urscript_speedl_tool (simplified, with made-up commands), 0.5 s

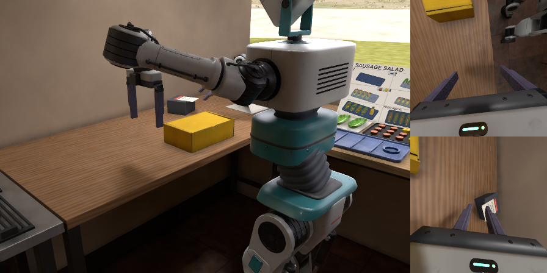R -8 425 1719, -69 68 26, -43 -67 61, 40. L -197 363 1121, 0 100 0, 73 0 -69, 128. Base. Camera 550, 0 36 93, 100 0 0

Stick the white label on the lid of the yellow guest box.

right: speedl(in_tool([-0.078, 0.014, 0.032, -0.30, 0.00, -0.62]), a=5)
right: rq_move(175)
left: speedl(in_tool([0.000, 0.000, 0.000, 0.00, 0.00, 0.00]), a=5)
left: rq_move(0)
set_base([0.000, 0.000, 0.000])
